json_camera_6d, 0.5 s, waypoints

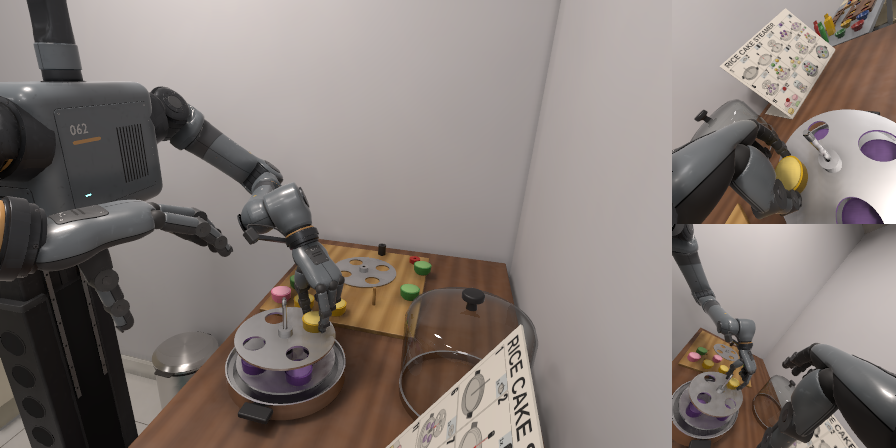R -186 58 440, 34 68 65, 61 -68 41, 96, tips 17 -13 122, 29 106 123, 6 107 125, -18 107 121. L -37 175 757, 0 94 35, -66 -26 71, 28, tips 16 -16 124, 26 -75 125, 6 -45 64, -14 -42 56. Base. Camera 544, 1 -94 -35
{"right": {"position": [-0.186, 0.058, 0.440], "rotation": [-0.721, -0.257, 0.644, 0.606, -0.684, 0.406], "gripper": 0.096, "thumb": [0.017, -0.013, 0.122], "index": [0.029, 0.106, 0.123], "middle": [0.006, 0.107, 0.125], "ring": [-0.018, 0.107, 0.121]}, "left": {"position": [-0.037, 0.175, 0.757], "rotation": [-0.752, 0.227, -0.618, -0.659, -0.261, 0.706], "gripper": 0.028, "thumb": [0.016, -0.016, 0.124], "index": [0.026, -0.075, 0.125], "middle": [0.006, -0.045, 0.064], "ring": [-0.014, -0.042, 0.056]}, "base": [0.000, 0.000, 0.000]}

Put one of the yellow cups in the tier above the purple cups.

{"right": {"position": [-0.186, 0.058, 0.440], "rotation": [-0.721, -0.257, 0.644, 0.606, -0.684, 0.406], "gripper": 0.096, "thumb": [0.017, -0.013, 0.122], "index": [0.029, 0.106, 0.124], "middle": [0.006, 0.107, 0.125], "ring": [-0.018, 0.107, 0.121]}, "left": {"position": [-0.037, 0.174, 0.757], "rotation": [-0.752, 0.227, -0.618, -0.659, -0.261, 0.706], "gripper": 0.036, "thumb": [0.016, -0.009, 0.124], "index": [0.026, -0.082, 0.125], "middle": [0.006, -0.044, 0.066], "ring": [-0.014, -0.041, 0.058]}, "base": [0.000, 0.000, 0.001]}
